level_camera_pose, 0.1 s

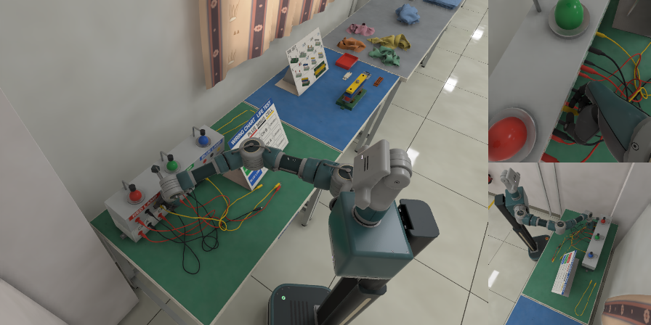R -304 1121 707, -64 74 -20, 45 58 68, 2, tips 15 35 106, 18 59 108, 6 45 63, -10 43 56, -22 42 51. Base. Camera 1249, 4 76 65, 100 -5 0
R424780427436574480545558568002t500500500i500500500m500500500r500500500l500500500 B500500500

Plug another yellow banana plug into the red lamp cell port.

R427776427436574482547557568002t501499500i500501500l501499501
